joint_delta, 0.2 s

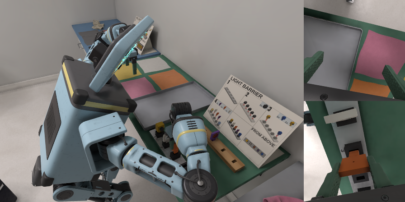R joints 120 64 -80 136 -83 97 -17, 366 -259 113, -1 -1 -100, 100 -1 -1, 47. L joints 144 55 -72 126 -57 110 -101, 346 236 284, 1 0 -100, 1 100 0, 110. Torso joints 349. Base. Camera 4 -721 830, 35 70 -62, 89 -45 0

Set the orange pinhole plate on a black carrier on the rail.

R493501497501491496500494 B500500500
